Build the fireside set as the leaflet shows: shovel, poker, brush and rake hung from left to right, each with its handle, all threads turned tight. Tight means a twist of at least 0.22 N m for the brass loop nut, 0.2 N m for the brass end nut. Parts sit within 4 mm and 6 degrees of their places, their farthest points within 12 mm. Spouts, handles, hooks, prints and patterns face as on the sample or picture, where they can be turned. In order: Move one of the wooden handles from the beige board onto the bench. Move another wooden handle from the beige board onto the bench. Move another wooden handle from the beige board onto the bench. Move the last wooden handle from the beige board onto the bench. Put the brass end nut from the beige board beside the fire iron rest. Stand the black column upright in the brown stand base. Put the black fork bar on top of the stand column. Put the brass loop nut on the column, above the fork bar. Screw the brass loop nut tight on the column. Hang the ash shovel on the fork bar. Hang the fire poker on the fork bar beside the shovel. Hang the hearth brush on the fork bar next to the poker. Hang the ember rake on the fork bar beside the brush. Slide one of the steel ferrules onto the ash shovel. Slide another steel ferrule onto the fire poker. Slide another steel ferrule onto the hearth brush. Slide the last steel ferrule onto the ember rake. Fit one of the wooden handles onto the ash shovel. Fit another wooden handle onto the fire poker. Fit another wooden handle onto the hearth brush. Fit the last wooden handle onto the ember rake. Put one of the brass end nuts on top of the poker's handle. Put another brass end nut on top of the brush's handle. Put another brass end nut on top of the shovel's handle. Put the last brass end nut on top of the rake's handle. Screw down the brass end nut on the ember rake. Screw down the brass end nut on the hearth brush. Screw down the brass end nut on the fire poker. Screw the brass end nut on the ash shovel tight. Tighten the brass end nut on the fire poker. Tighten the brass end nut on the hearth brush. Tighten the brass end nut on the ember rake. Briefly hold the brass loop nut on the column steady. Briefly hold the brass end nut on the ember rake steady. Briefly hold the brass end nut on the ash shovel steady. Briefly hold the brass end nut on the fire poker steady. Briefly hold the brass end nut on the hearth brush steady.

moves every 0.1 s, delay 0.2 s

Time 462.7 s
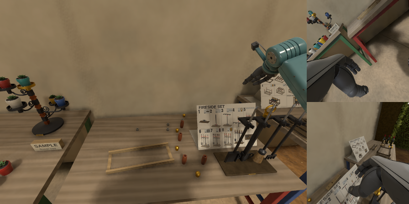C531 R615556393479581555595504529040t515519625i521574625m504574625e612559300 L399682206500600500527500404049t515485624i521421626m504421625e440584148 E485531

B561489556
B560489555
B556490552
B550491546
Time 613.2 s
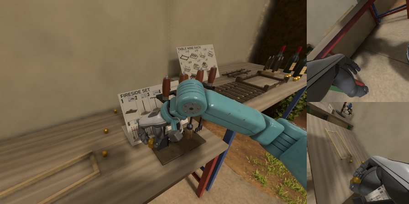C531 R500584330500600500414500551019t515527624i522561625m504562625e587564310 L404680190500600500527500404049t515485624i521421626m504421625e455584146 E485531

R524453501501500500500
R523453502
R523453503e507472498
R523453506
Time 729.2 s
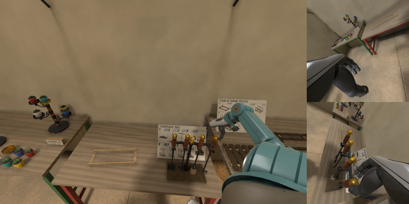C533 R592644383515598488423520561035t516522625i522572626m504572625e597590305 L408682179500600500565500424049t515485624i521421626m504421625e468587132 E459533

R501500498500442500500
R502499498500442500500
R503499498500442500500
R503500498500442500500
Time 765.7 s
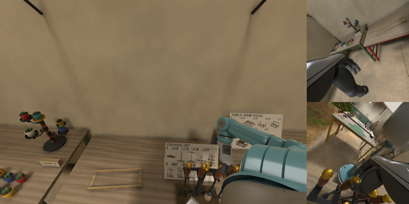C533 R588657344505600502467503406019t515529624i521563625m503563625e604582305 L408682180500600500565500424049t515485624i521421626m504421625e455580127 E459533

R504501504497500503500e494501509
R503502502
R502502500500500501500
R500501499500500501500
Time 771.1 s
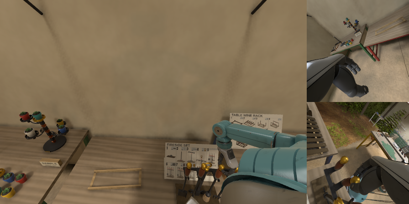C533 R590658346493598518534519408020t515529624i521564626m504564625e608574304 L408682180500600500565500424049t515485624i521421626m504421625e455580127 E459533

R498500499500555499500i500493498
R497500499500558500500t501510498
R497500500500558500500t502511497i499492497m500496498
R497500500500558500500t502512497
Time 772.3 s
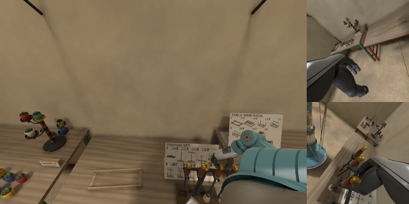C533 R589659345518598493410520539019t515529624i521563625m504564625e604593275 L408682180500600500565500424049t515485624i521421626m504421625e455580127 E459533

R501500502500558501500
R501500502500558500500e466528481
R501501502500558500500
R501501501500558500500
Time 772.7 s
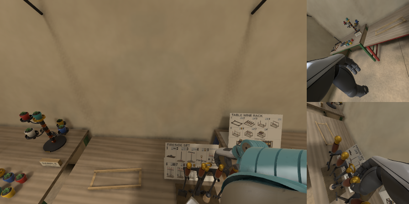C533 R589659346506598482470519593019t514529624i521563625m504564625e596601263 L408682180500600500565500424049t515485624i521421626m504421625e455580127 E459533

R502501500499558500500e475516503
R502501500499558500500e494504509
R503501500500558499500e495505516
R502500499500558499500e488509522
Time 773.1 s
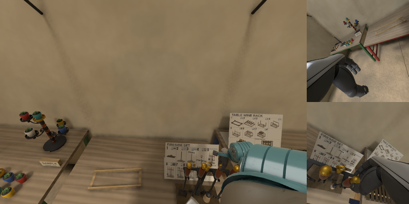C533 R589658346490598483550520584019t514529624i521563625m504564625e582612260 L408682180500600500565500424049t515485624i521421626m504421625e456580127 E459533

R502500499499558500500e478513528
R502500499499558500500
R501500498499558500500
R500500497499558500500e465510538
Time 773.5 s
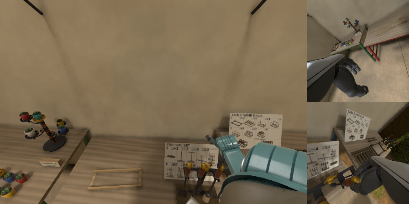C533 R590659346481598497596519519019t514529624i521563625m504564625e576615269 L408682180500600500565500424049t515485624i521421626m504421625e456580127 E459533

R501500498500555500500e457506541
R501500498500551500500e442501547
R498500498499536500500e452497538
R497500499498516500500
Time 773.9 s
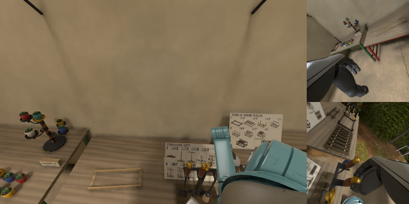C533 R591659346484598512579520442019t514529624i521563625m504564625e559620284 L407682180500600500565500424049t515485624i521421626m504421625e455580127 E459533

hold
hold
hold
hold
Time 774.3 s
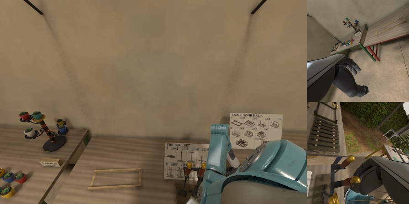C533 R590659346487598514564519425019t514529624i521563625m504564625e547619294 L408682180500600500565500424049t515485624i521421626m504421625e455580127 E459533

Rt502508498i500495499m500498500
R500500500t500502500i500499500m500499500
Rt500499500i500501500m500501500
Rt500498500i500501500
Rt500498500i500502500m500502500
Rt500498500i500502500m500503500
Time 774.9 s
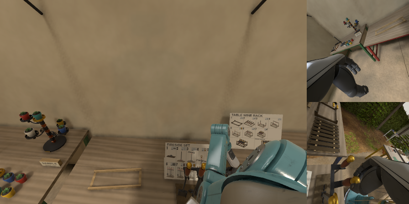C533 R590659346488598514564519425023t514527624i522565626m504565625e547619294 L408682180500600500565500424049t515485624i521421626m504421625e455580127 E459533

Rt500495500i500507500m500506500
Rt501496500
Rt501497500
hold
R500499500500493500500
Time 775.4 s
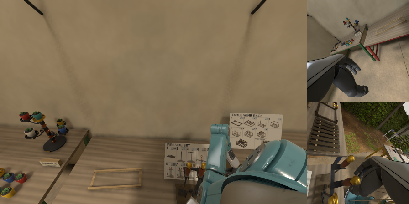C533 R590659346487598514564519425033t514523624i522571626m504571625e548619294 L408682180500600500565500424049t515485624i521421626m504421625e455580127 E459533

R501495501500472500500
R501493502500452500500
R500495502500444500500
R499499502500443501500e531500458
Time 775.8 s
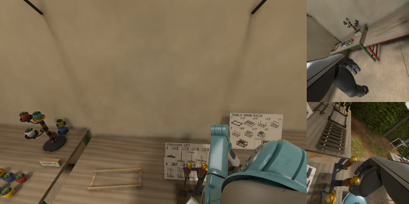C533 R590657346484598510582519445035t515522624i522572626m504571625e549620290 L408682180500600500565500424049t515485624i521421626m504421625e456580127 E459533

R499500502500442501500
R499500503501442501500e541490461
R498500502501442501500e548484465
R498500501501442501500
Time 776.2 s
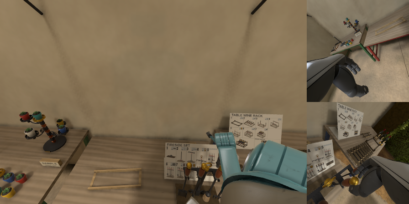C533 R590657346482598494595519525035t515522624i522572626m504571625e562620274 L408682180500600500565500424049t515485624i521421626m504421625e455580127 E459533

R498500501501443501500
R497500501500443501500
R498500500500442501500
R499499500501442501500
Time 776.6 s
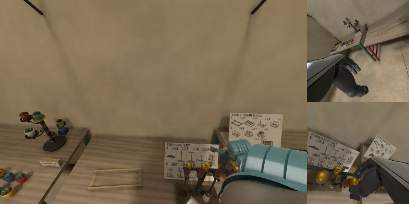C533 R589657346492598482544519587035t515522624i522572626m504571625e581612261 L408682180500600500565500424049t515485624i521421626m504421625e455580127 E459533

R499499499501443501500
R499499499500443501500
R499500499500443501500e527471527
R500499500500443501500
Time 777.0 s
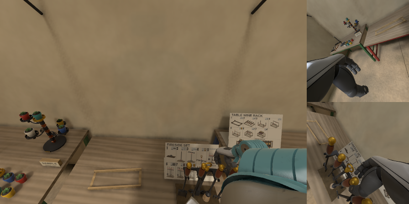C533 R588657346508598482464520591035t515522624i522572626m504571625e600597262 L408682180500600500565500424049t515485624i521421626m504421625e455580127 E459533

R500499499500442500500
R501499498501442500500
R501500498500442501500
R501500498500442501500
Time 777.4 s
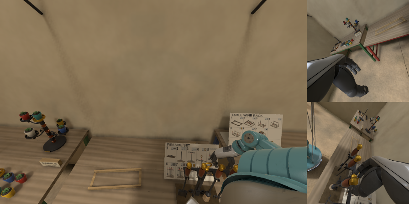C533 R589657345519598494408520533035t515522624i522572626m504571625e609586274 L408682180500600500565500424049t515485624i521421626m504421625e455580127 E459533

R501500499500442500500
R502500499500442500500
R502499499500442500500
R503499500500442500500
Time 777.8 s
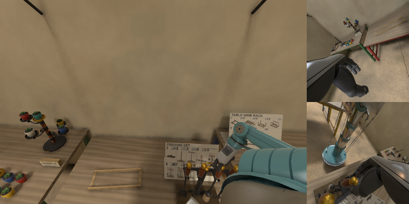C533 R589657345517598509414519453035t515522624i522572626m504571625e610581289 L408682180500600500565500424049t515485624i521421626m504421625e455580127 E459533

R503500500500442500500
R503501501500443500500
R502505501500443500500
R501507501500450500500t500505500i499494499m500496500e498484516
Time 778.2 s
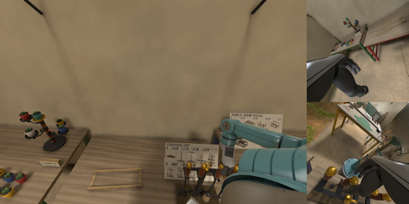C533 R590657345504598518479519404035t515522624i522572626m504571625e609575301 L408682180500600500565500424049t515485624i521421626m504421625e456580127 E459533

R501504501500471500500t500506500m500495500
R500501500500490500500i500494500m500495500
Rt500504500i500496500m500495500
Rt500504500i500496500m500495500
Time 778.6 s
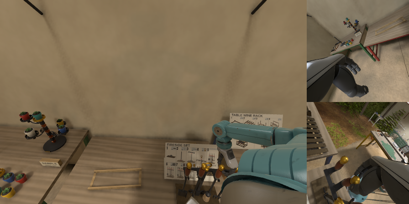C533 R590659346493598518535519408026t515527624i521567625m504567625e609569307 L408682180500600500565500424049t515485624i521421626m504421625e456580127 E459533

R500500500t500499500i500495500m500495500
Rt500502500i500499500m501500500
Rt501507498i500497499m500499499
Rt501514497i500495498m500498499
Rt501514496i499492497m500496498
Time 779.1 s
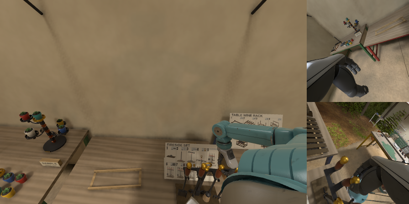C533 R590659345493598518535519408022t515526625i521564626m504563626e609569307 L408682180500600500565500424049t515485624i521421626m504421625e455580127 E459533

R500500500500507500500t501514496i499491497m500495498
R499500499500528500500
R498500499500548500500t501510498i500493499
R497500499500557500500t501509498m501496499
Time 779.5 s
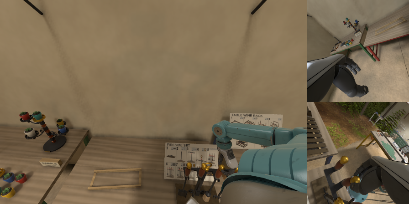C533 R590659346494598518531519407019t515529624i521564625m504564625e609570307 L408682180500600500565500424049t515485624i521421626m504421625e455580127 E459533

R497500499500558500500t501511497i500493498
R497500500500557500500t502513496i499492497
R497501500500557500500t502514496m500495498
R497500501500558500500t502513497
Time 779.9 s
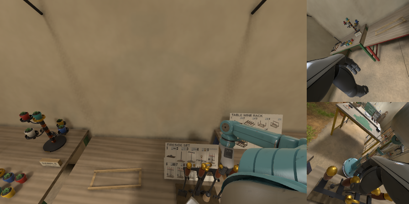C533 R590659345508598517458519411019t515529624i522563626m504564625e609577300 L408682180500600500565500424049t515485624i521421626m504421625e455580127 E459533

R498500501500558500500e503511467
R498500502500557500500
R498500502500557500500t502514496
R499500503500558500500
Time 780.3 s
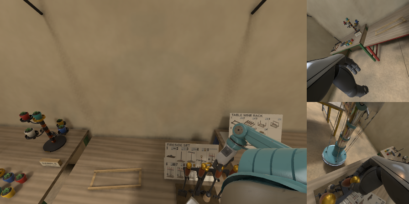C533 R589659345518598505406519473019t515529624i521563625m504563625e610583288 L408682180500600500565500424049t515485624i521421626m504421625e455580127 E459533

R500501502500558500500
R500501502500558500500
R500500502500558500500e485519469
R500500503500558500500
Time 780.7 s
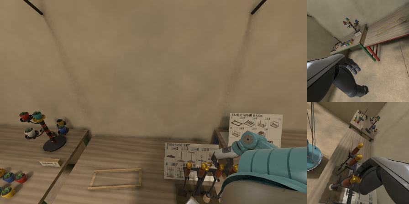C533 R589659346517598490417520552019t515529624i521563625m504563625e609587273 L408682180500600500565500424049t515485624i521421626m504421625e455580127 E459533

R501500503501558500500e468533478
R502500502501558500500
R502501501500558500500
R502501500499558500500e457533504
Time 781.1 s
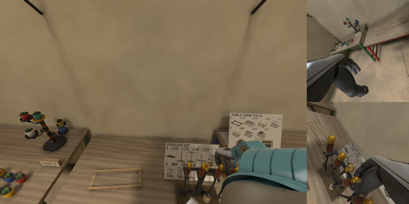C533 R589659346504598481484519597019t514529624i521563625m504563625e600597261 L408682180500600500565500424049t515485624i521421626m504421625e455580127 E459533

R502501500499558500500e467524511
R502501499500558500500e478516518
R502501499500558500500e480514524
R502501498499558500500e478514529
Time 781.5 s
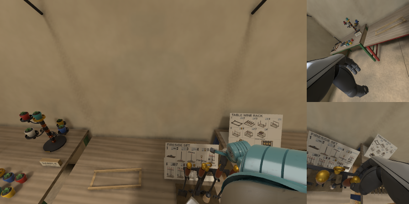C533 R589659346488598485562519576019t514529624i521563625m504563625e583611262 L408682180500600500565500424049t515485624i521421626m504421625e456580127 E459533

R501500498499558500500
R501500498499558500500
R500500498499558500500t503514497
R500500498499556500500e449506545
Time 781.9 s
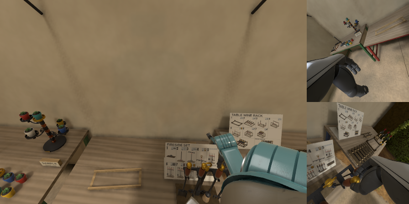C533 R590659346481598500598519504019t514529624i521563625m504563625e573617272 L408682180500600500565500424049t515485624i521421626m504421625e456580127 E459533

R499500498499550500500e439500548
R497500498498531501500e457497534
hold
R500500499499502500500t503511496i500493498
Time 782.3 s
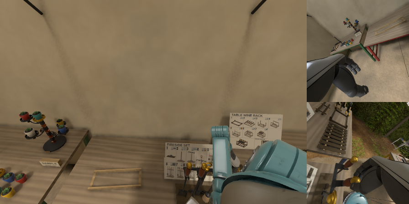C533 R591659346486598514571520433019t515529625i521563625m504563625e552620290 L408682180500600500565500424049t515485624i521421626m504421625e455580127 E459533

Rt502509497i500494499m500497499
hold
R499500501
Ri499494498
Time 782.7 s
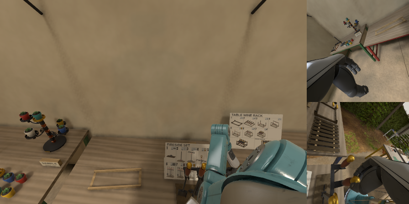C533 R590659346487598514564519425019t516529624i522564625m504563625e547619294 L407682180500600500565500424049t515485624i521421626m504421625e455580127 E459533

hold
R499500501
hold
hold
hold
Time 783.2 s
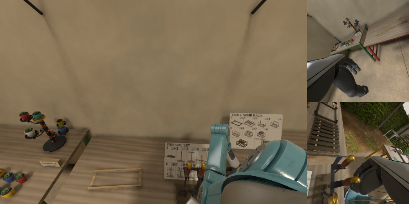C533 R590659346487598514564519425019t516529624i521564625m504564625e548619294 L408682180500600500565500424049t515485624i521421626m504421625e455580127 E459533

Rt501507498i500495499
Rt500502500i500498500m500499500
Rt500499500i500501500m500501500
Rt500499500i500501500m500502500
Rt500498500i500502500m500502500
Rt500498500i500502500m500503500
Rt500495500i500506500m500506500
Rt500495500
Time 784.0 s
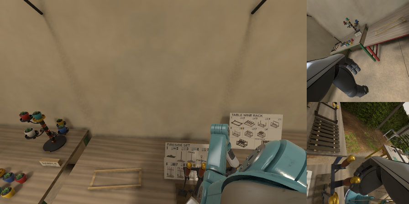C533 R590659346487598514564519425024t516527624i522566626m504566625e548619294 L408682180500600500565500424049t515485624i521421626m504421625e456580127 E459533

hold
hold
R500500500500496500500
R501496501500476500500
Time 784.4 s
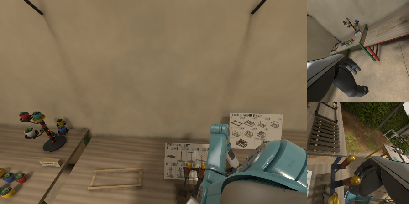C533 R590659346487598514564519425034t515522624i522571626m504571625e548619294 L408682180500600500565500424049t515485624i521421626m504421625e456580127 E459533

R501493502500455500500
R500495502500445500500m501500500
R499498502501443500500e531501458
R499500502500442501500
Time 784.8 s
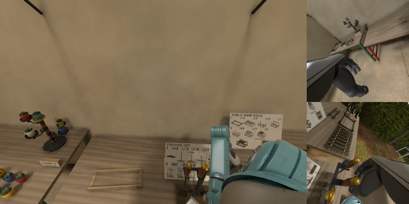C533 R590657346483598507590519460035t515522624i522572626m504572625e551620287 L408682180500600500565500424049t515485624i521421626m504421625e456580127 E459533

R499500502500442501500e542490461
R499500502501443500500e547484465
R498499502501443501500
R497500501500442501500
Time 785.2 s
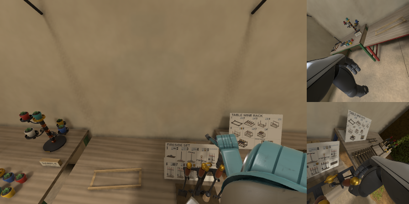C533 R589657347483598491590519540035t515522624i522572626m504572625e566619271 L408682180500600500565500424049t515485624i521421626m504421625e456580127 E459533

R498500501500442501500
R498500500501442501500
R499499500501443501500
R499499499500443501500
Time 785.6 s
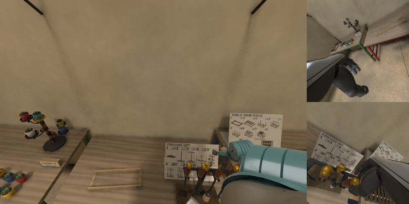C533 R589657346495598481529520594035t515522624i522572626m504572625e586609261 L408682180500600500565500424049t515485624i521421626m504421625e456580127 E459533

R499499499500443501500
R499500499500443501500e528469525
R500500499500442501500
R500499499500442501500
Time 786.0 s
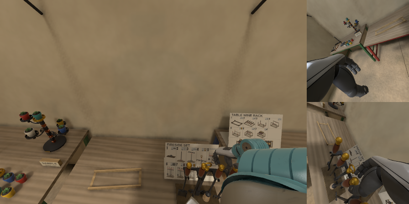C533 R588657346511598483449520584035t515522624i522572626m504572625e604593264 L408682180500600500565500424049t515485624i521421626m504421625e455580127 E459533

R500499498500442501500
R501500498500442500500
R501500499500442500500
R502499499500442500500
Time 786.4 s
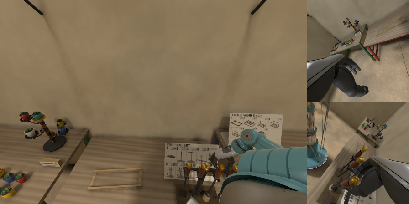C533 R589657345519598496403519517035t515522624i522572626m504572625e610585277 L408682180500600500565500424049t515485624i521421626m504421625e455580127 E459533

R502499499500442500500
R502500499500442500500
R502500499500442500500
R503500500500443500500
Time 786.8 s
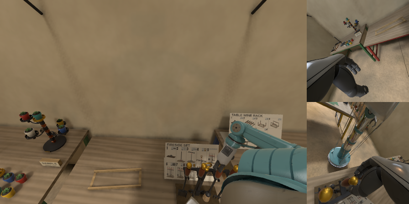C533 R589657345515598512423519439035t515522624i522572626m504572625e610580292 L408682180500600500565500424049t515485624i521421626m504421625e455580127 E459533

R503500501500443500500
R502504501500442500500
R502507501500446500500t500503500i499496500m500497500
R501505501500466501500t500505500i499494500m500495500
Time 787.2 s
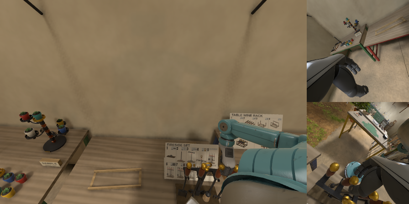C533 R590657346501598519495519402035t515522624i522572626m504572625e609574303 L408682180500600500565500424049t515485624i521421626m504421625e455580127 E459533

Rt500505500i500494500m500495500
R500500499500499500500t500505500i500493500m500495500
Rt500504500i500493500m500495500
R500500500t500504500i500499499m500495500
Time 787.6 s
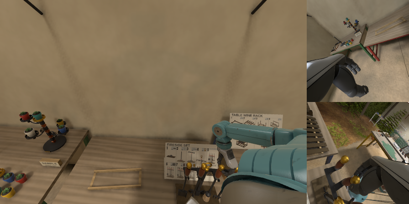C533 R590659346493598518535519408025t516526624i521566626m505567626e609570307 L408682180500600500565500424049t515485624i521421626m504421625e455580127 E459533

R500500501500500500500t500499500m500494500
Rt500505498i500493498m500499499
Rt500510497i500489498m500498498
Rt500511497i500491498
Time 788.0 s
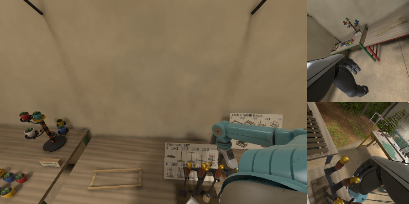C533 R590659346493598518535519408022t516527625i521564625m504563626e609570307 L408682180500600500565500424049t515485624i521421626m504421625e455580127 E459533

R499500500500504500500
R499500499500523500500
R498500499500544500500t502511498m500497499e500511491
R497500499500555500500
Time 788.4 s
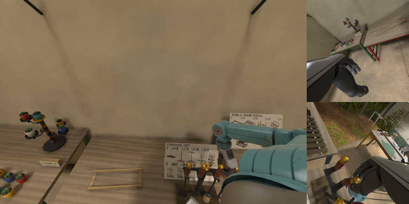C533 R590659346494598518529519406020t514528624i522562626m504563625e608570307 L408682180500600500565500424049t515485624i521421626m504421625e455580127 E459533

R497500500500557500500i499492498
R497500500500557500500t503513497i498491498m500496499
R497500500500557500500t503514496i498490497m500496498
R497501501500557500500
